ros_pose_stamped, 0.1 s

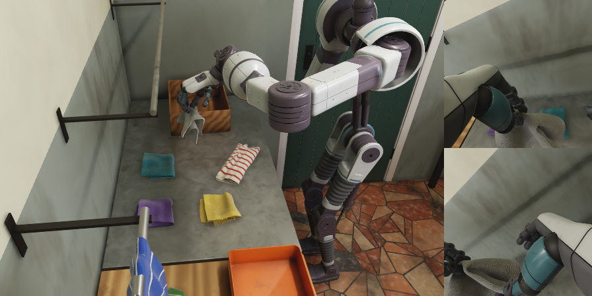R 658 -99 1075, 30 90 -33, 95 -31 4, 85, tips 21 6 153, 30 111 155, 6 111 154. L 676 43 1138, 25 -15 -96, -91 -39 -17, 0, tips 17 -45 153, 34 -60 154, 5 -65 155. Base. Camera 666 1351 1913, -7 -79 -60, -100 10 -1
right_pose: {position: {x: 0.6582, y: -0.0994, z: 1.0747}, orientation: {x: -0.653, y: -0.486, z: -0.479, w: 0.329}}
right_gripper: {position: 0.0850}
right_thumb: {thumb_x: 0.0211, thumb_y: 0.0056, thumb_z: 0.1535}
right_index: {index_x: 0.0299, index_y: 0.1111, index_z: 0.1547}
right_middle: {middle_x: 0.0055, middle_y: 0.1110, middle_z: 0.1542}
left_pose: {position: {x: 0.6763, y: 0.0434, z: 1.1384}, orientation: {x: -0.819, y: 0.554, z: -0.147, w: 0.006}}
left_gripper: {position: 0.0000}
left_thumb: {thumb_x: 0.0167, thumb_y: -0.0451, thumb_z: 0.1531}
left_index: {index_x: 0.0336, index_y: -0.0604, index_z: 0.1543}
left_middle: {middle_x: 0.0051, middle_y: -0.0647, middle_z: 0.1552}
base: {forward: 0.0000, left: 0.0000, turn_left: 0.000}

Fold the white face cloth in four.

right_pose: {position: {x: 0.6544, y: -0.0920, z: 1.0803}, orientation: {x: -0.663, y: -0.456, z: -0.487, w: 0.341}}
right_gripper: {position: 0.0873}
right_thumb: {thumb_x: 0.0213, thumb_y: 0.0042, thumb_z: 0.1534}
right_index: {index_x: 0.0298, index_y: 0.1121, index_z: 0.1546}
right_middle: {middle_x: 0.0056, middle_y: 0.1119, middle_z: 0.1541}
left_pose: {position: {x: 0.6766, y: 0.0433, z: 1.1393}, orientation: {x: -0.819, y: 0.554, z: -0.147, w: 0.007}}
left_thumb: {thumb_x: 0.0235, thumb_y: -0.0705, thumb_z: 0.1442}
left_index: {index_x: 0.0288, index_y: -0.0456, index_z: 0.1479}
left_middle: {middle_x: 0.0063, middle_y: -0.0555, middle_z: 0.1505}
base: {forward: 0.0001, left: 0.0000, turn_left: 0.000}
